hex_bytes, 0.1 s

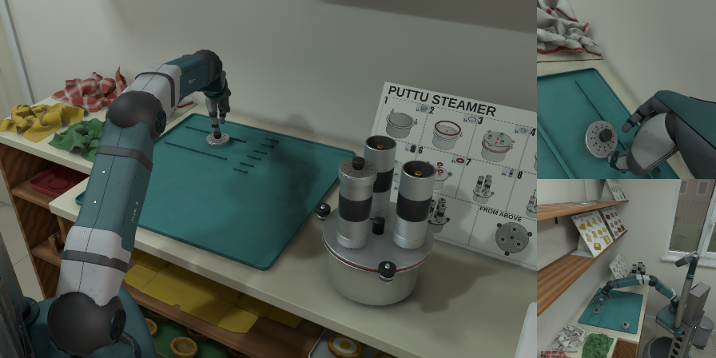R -143 708 1331, 0 100 -1, 23 1 97, 21, tips 15 22 124, 15 72 125, 6 43 74. Base. Camera 781, -1 56 83, 100 2 0

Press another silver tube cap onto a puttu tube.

81681280A800800800CA2800800800800800800800800800800800800
